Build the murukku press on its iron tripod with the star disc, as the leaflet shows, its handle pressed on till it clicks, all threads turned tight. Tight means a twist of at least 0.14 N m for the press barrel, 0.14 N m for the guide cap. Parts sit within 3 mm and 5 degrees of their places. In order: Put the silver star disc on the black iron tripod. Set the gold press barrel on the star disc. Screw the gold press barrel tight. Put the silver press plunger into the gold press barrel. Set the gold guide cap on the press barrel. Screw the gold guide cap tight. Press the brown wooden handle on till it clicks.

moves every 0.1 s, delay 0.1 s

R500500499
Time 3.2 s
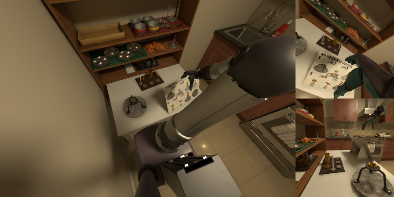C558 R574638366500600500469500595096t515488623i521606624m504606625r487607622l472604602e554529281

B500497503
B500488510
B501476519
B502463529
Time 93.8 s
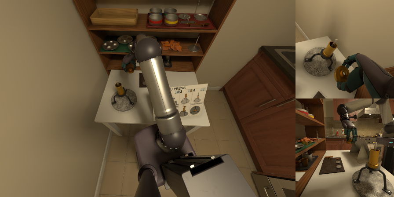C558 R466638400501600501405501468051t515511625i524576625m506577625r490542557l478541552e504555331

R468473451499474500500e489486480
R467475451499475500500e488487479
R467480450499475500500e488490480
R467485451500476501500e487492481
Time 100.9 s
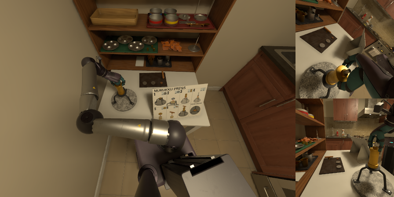C558 R447647371500600500600500509052t514512624i524578625m506578626r490543556l478542551e445598281

R500503499499489500500t500496500i500504500m500504500
R501502499499475500500t500492500i500510500m500510500r500499502l500499501
R501500499500460500500t500494500i500510500m500510500r501497503l501498505e499494461
R502499498500446500500t501497500i500506500m500506500r500498506l500499503
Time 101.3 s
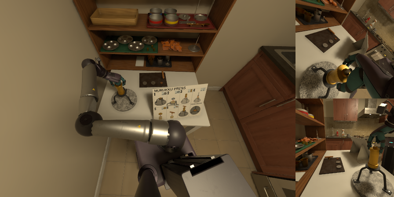C558 R447648371500600499596501528069t514504625i524588626m506588626r490541557l478541552e445597275

R501499498501435500500t501500500i500501500m500501500r500499504l501498505
R502498499501428500500l500500503e515459448
R502498499501426500500t500501500r500500502l500500502
R503498499502429499500r500500502l500500502
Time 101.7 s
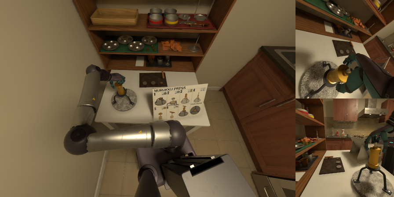C558 R446648371499600498561502579070t515504625i524589626m506589626r490540562l478540557e447591263

R503499499502433499500r500500502
R503500498502439500500r500500502
R502500499502445500500r500500502l501500501
R502498499502450501500r500500502e577416565
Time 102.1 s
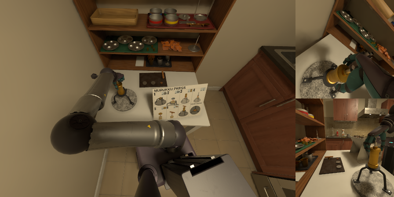C558 R447649371500600498495502600069t515505625i524589626m506589626r490540564l478540559e459564263

R500497499502452501500l501499501
R500495499502454501500
R500493499502454501500e572467563
R500492500501454502500e557482553
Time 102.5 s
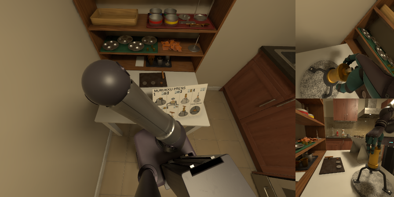C558 R447650371502600498447502585069t515505625i524589626m506589626r490540566l479539560e482542284

R500493500501447502500e542494549
R499494501500438502500e528505549
R500496501500430502500e515514551
R501497501499426502500e505523552
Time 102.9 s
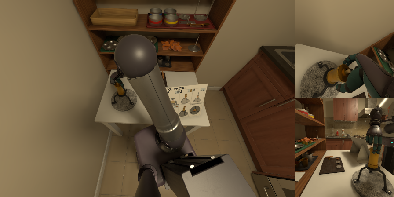C558 R446648371502600500409502542069t515505625i524589626m506589626r490540566l479539560e497537300

R503498500499424502500
R503498500499424502500
R504499500498429501500e488536545
R504499500498437500500e485536538
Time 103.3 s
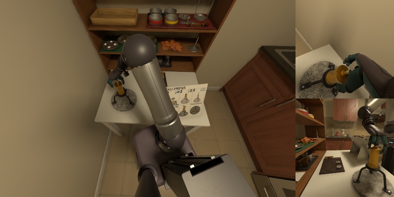C558 R445648371500600501407501463069t515505625i524589626m506589626r490540566l479539560e498545315

R504500500498454500500
R504500499
R504499499499488500500
hold
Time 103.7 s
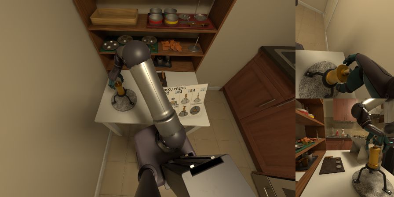C558 R446648371500600500434500424069t515505625i524589626m506589626r490540566l479539560e494554324

R502499499
hold
Rt500503500i499497500m500497500
Rt500504500i499496500m500495500
Rt500504500i500496500
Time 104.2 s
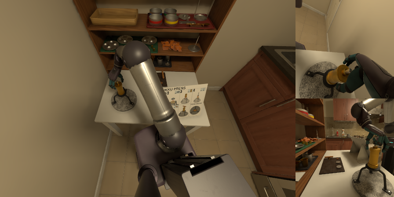C558 R446648371500600500436500423066t515506625i524587626m506588626r490540566l479539560e494554324

Rt500504500i500496500m500495500
Rt500504500i500496500m500495500
Rt500504500i500496500m500494500
Rt500504500i500495500m500494499
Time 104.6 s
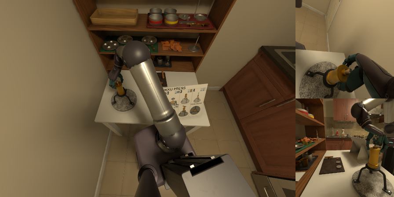C558 R446648371500600500436500423054t515511625i524580626m506580626r490540566l479539560e494554325

Rt500499500i500495500m500499499
Rt500501500i500499500m500498499
Rt500511499i500496499m500494498r500500499l500500498
Rt501521497i499492499m500489498r500500497l500500497
Rt501524496i499489498m500487497l501500497
R501499500500501500500r500500497l501501497
R501499499500513500500t502523496i499487498m499486497r500500497
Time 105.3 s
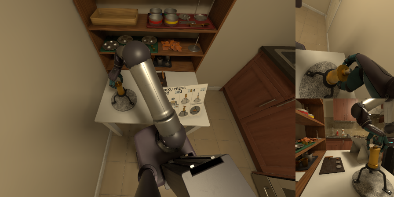C558 R447648371500600500436500423051t515514624i524580625m506580625r490540563l479539557e494554324

R501499499500530500500l500500498
R501499499500549500500r500500497l500500498
R501498500501563500500e512467464
R501498500501571500500t501524496i498489499m500487497r500501497l500501498
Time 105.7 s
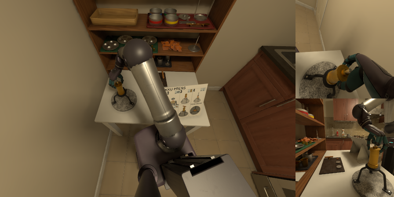C558 R446648371500600500419500441051t516513624i524579625m506579625r490540560l479539554e496550321

R502499500501575500500
R502499500500577501500e503472449
R503499499500577501500r500501499l500501499
R503499499501570500500
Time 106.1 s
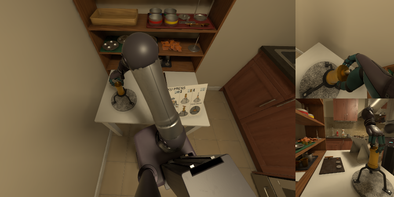C558 R446648371501600499401501514051t516513625i523579625m506578625r490541558l479540552e498540308

R503499499501560500500
R503499499501551500500t500524495r499501499l500501499
R502500499501547500500e441520439
R502500499501545499500
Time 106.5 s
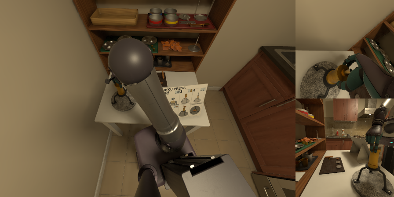C558 R446648371500600499434501575051t516514624i523579625m506579625r490542557l478542551e493537293

R501499499501545499500
R501499499501547498500
R501498499501551498500
R501498499501556498500e429606443
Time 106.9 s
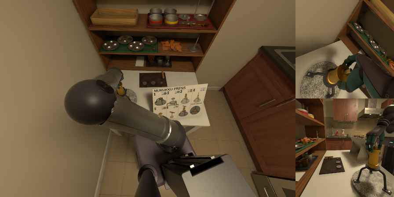C558 R447648371499600498477501597051t516514624i524580625m506579625r490542556l478542551e471550272

R501498499501561498500
R501498499501568498500
R501498499501573498500e467583518
R502498499500577498500
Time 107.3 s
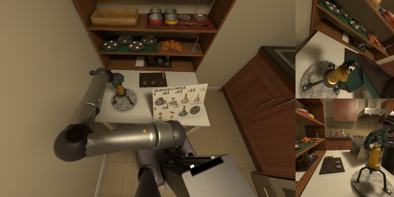C558 R447648371498600499538501593051t515513624i523579625m506579625r490542556l478542551e451580259

R502498498500574498500
R503498498499568498500e493529562
R503498498499553498500
R502498498499534498500
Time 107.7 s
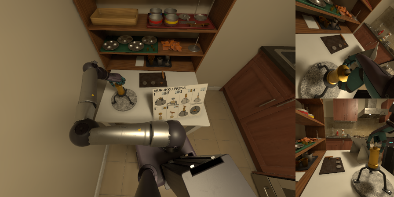C558 R446648371499600501592501538051t514513624i523579625m506580625r490542556l478542551e445596272

R502498498
hold
hold
hold
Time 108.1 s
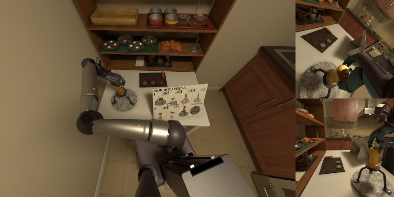C558 R447648371500600501599500510051t514513624i523579625m506579625r490542556l478542551e445599280

hold
R502499499500502500500t501512499i500494499m500493499
R502499499500503500500t499500500i500499500m500499500
R502499499500498500500t500498500i500502500m500502500
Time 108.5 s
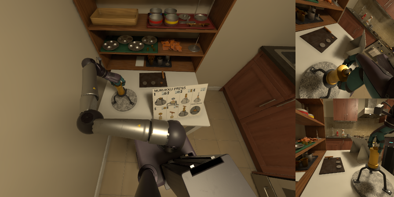C558 R447648371500600500600500509052t515513624i524579625m506580626r490542556l478542551e445599281

R501499499499489500500t500497500i499505500m500504500
R501499498499474500500t500492500i500510500m500510500r500499502l500499501
R501500499500460500500i500507500m500507500r501497503l501498505e499493461
R501500499500446501500t500496500r500499506l500499503
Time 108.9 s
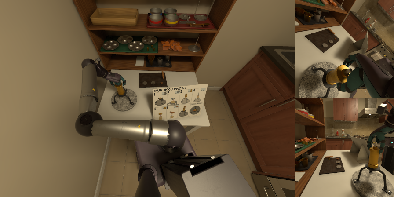C558 R447648371500600500597500523066t515506624i524587626m506587626r490541557l478542552e445598278

R501499499500435500500r500500504l501498505e508474444
R501499499501428500500t500501500r500499503l500499504
R502499499501426500500r500500502e523441462
R502499498502429500500r500500502l500500502
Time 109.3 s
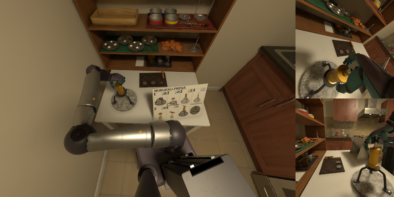C558 R446648371499600498561502579069t515504624i524588626m506588626r490540563l478539558e447591263

R503499499502433500500r500500502
R503499499502439500500r500500502l501500501
R503499499502445500500r500500502
R502498499502450501500
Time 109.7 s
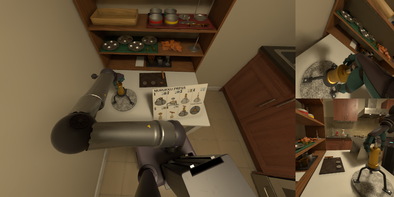C558 R447649371501600498488503599069t515505624i524588626m506588626r490540565l479539559e464557267

R501497499502453501500e583432571
R500495499502454501500
R500493499502455501500e570468562
R499492500502455502500e556482552
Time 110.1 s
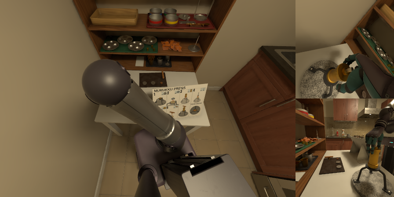C558 R447650371502600498447503585069t515505624i524588626m506588626r490540566l479539559e482541284

R499493500501449502500
R499495501500440502500
R500497501500432502500
R501498501499427502500e506522552
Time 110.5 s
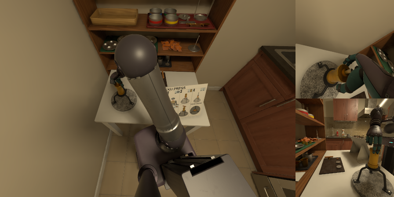C558 R446649371502600500410502543069t515505624i524588626m506588626r490540566l479539559e497537299

R503498500499424502500
R504498500499424501500
R504499500498428501500e487537545
R505499500498435500500
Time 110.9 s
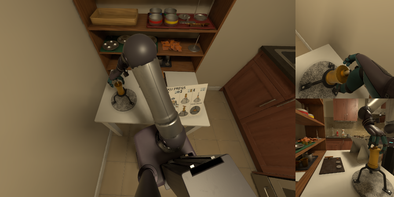C558 R446648371501600502406501465069t515505624i524588626m506588626r490540566l479539559e498544314

R504500500498452500500
R504500499499471500500
R503500499499487500500
hold
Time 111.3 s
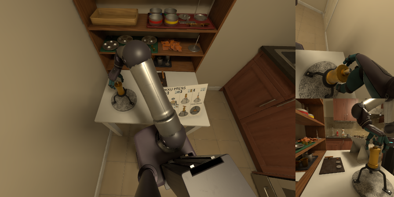C558 R446648371500600501435500424069t515505624i524588626m506588626r490540566l479539559e494553324

hold
hold
Rt500503500i500498500m500498500
Rt500505500i500496500m500495500
Rt500505500i500496500
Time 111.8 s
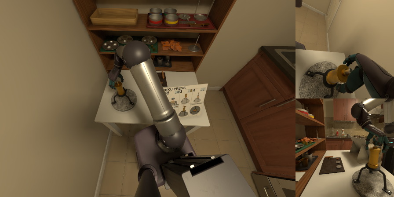C558 R446648371500600500436500423068t515505624i524588626m506588626r490540566l479539559e494554325

Rt500505500i500496500m500495500
Rt500505500i500495500m500495500
Rt500504500i500495500m500495500
Rt500504500i500495500m500495500
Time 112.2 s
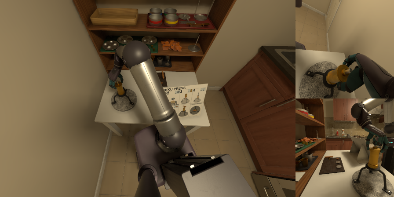C558 R446648371500600500436500423054t515512624i524580626m506580626r490540566l479539559e494554325

Rt500502500i500499500m500499499
Rt501511499i500496499m500495498r500501498l500500499
R502499500t501520497i499492499m500491497r500500497l500500497
Rt502524496i499489498m500488497r500500497
R501499499500512500500i499489499r500500497l501500497
R501499499500528500500t502523496i499487499m500487498r500500497
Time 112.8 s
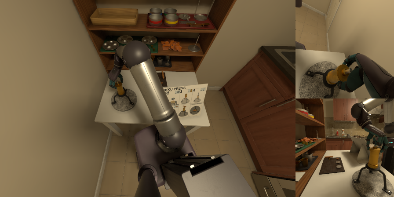C558 R446648371500600500436500423051t515514624i524580625m506580625r490540563l479539557e494554325

R501498499500547500500r500500497l501501498e511474476
R501498499500562500500t502524496r500500497l500500498
R501498499500571500500
R502499499501575500500i498489498r500501497l500500498e509467452
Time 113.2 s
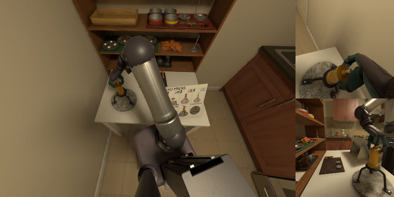C558 R446648371501600500407500462051t515513624i524579626m506579625r490540559l479540554e497548319

R502499499501577500500
R502499499501577500500
R503499499501571500500m500489497r499501499l500501499e486485449
R503499499501561500500
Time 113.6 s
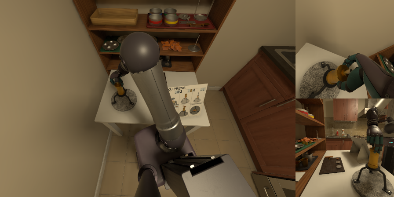C558 R446648371501600499409501542051t515513624i523579625m506579625r490541557l479540552e499539304

R502499499501552500500
R502500499501547500500t501524496m500487497r500502499l500501499
R502500499501546500500e427536430
R501499499501546499500
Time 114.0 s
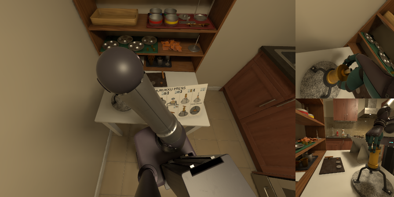C558 R447649371500600498447501585051t516514625i524580625m506580625r490542556l478542551e489538289

R501498499501546499500
R500498499502550499500
R501498499502555499500
R500498499501561498500e440608462
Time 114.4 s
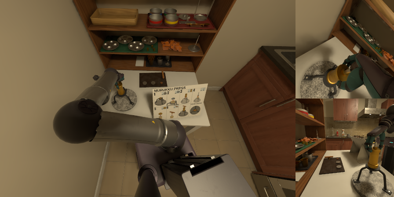C558 R447649371499600498496502600051t516514625i524580625m506579625r490543556l478542551e465556268

R500498499501568498500
R501498499501573498500
R501498499501576498500e476566539
R502498499500575498500
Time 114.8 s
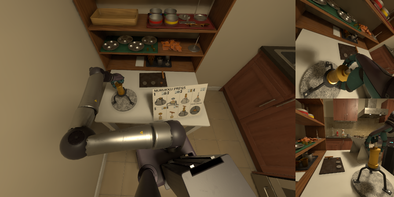C558 R447649371498600499562502578051t514514625i523579625m506579625r490543556l478542551e449586260

R502498499500569498500
R502498498499555498500e498518554
R502498498499536498500
hold
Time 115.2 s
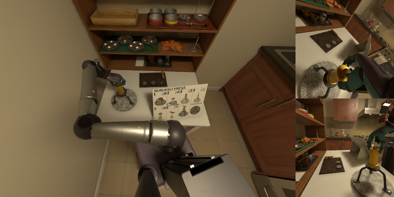C558 R447648371499600501599501516051t514514625i523579625m506579625r490543556l478542551e445598278

hold
hold
hold
hold
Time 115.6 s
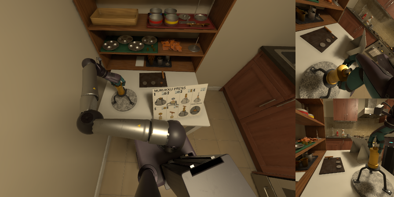C558 R447648371500600500600500510051t514514625i523579625m506579625r490543556l478542551e445599281

R502499499500502500500t501514499i500494500m500493499
Rt500501500i500499500m500499500
R502499499500498500500t500498500i500502500m500502500
R501499499500489500500t500497500i499504500m500504500
R501500499500475500500t500492500i500509500m500509500r500499502l500499501
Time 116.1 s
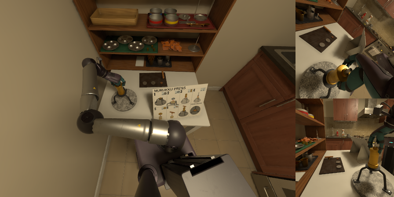C558 R447648371500600500600500508054t515511625i524580625m506580626r490543556l478542551e445599281

R501500499500460500500t500492500i500507500r500498504l500498504e499494461
R501500499500446500500t500495500m500504500r500499503l501497504
R501499499500435500500t500500499r500499506l501499505
R501498499501428500500e515458449
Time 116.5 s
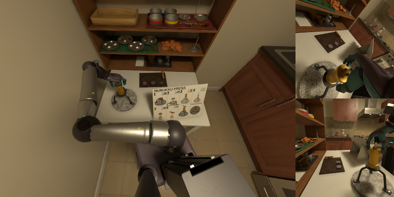C558 R447649371499600499591501542070t515504625i524588625m506589626r490541559l478540554e445597271

R502498499501426500500t500501500r500500504l500500503
R503499498502429499500r500500502
R503500499502433500500r500500502l500500502
R503500498502439500500e557402532
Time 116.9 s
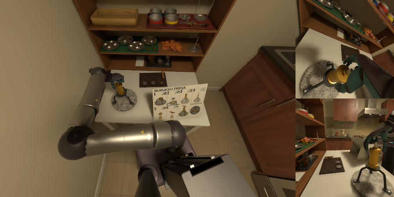C558 R446648372499600498536502593069t515505624i524588625m506589626r490541564l478539558e451580260

R502499499502445500500r500499501l501500501
R502498499502451501500
R500497499502454501500
R500495499502455502500
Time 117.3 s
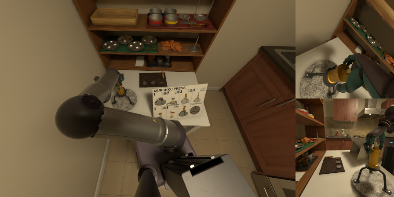C558 R447650371501600498469503595069t515505625i524588625m506589626r490540566l479539560e476546278

R500493500502456502500e572466563
R500492500502456502500
R499493500501450502500
R499495500501441502500
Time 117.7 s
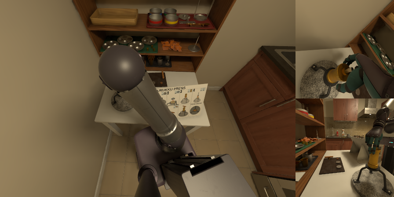C558 R447650371502600499429502571069t515505625i524588625m506589626r490540566l479539560e495537296

R500496501500432502500
R501497501500427502500e505521551
R502498501499425502500
R503499500499424501500
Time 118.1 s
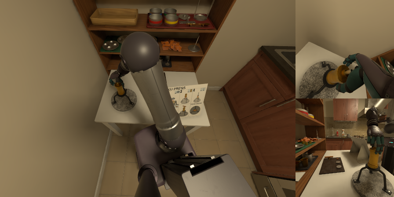C558 R446649371501600501400501507069t515505625i524588625m506589626r490540566l479539560e498542311

R504499500499428500500
R505499500498434500500e486537538
R505499500498450500500
R504500499498469500500
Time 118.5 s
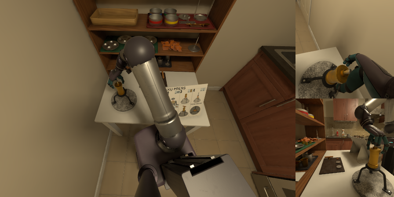C558 R446649371500600501418501443069t515505625i524588625m506589626r490540566l479539560e496550321

hold
hold
hold
hold
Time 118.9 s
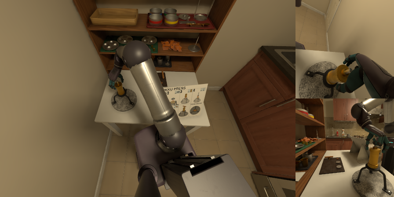C558 R446649371500600500436500423069t515505625i524588625m506589626r490540566l479539560e494554325

Ri500499500m500499500
Rt500504500i500495500m500495500
hold
Ri500495500m500495500
